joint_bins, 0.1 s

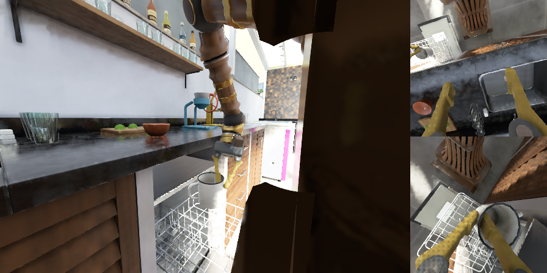R joints 126 14 -48 112 56 -62 -23, 298 -432 627, -4 44 -90, 94 32 12, 3. L joints 150 -11 47 53 -15 -98 44, 429 -41 1005, 0 0 -100, 0 100 0, 100. Torso joints 284. Camera 137 -78 822, 53 -83 -14, -84 -54 1

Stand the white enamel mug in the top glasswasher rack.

117 137 136 120 134 134 123 0 128 128 128 127 128 128 128 255 128
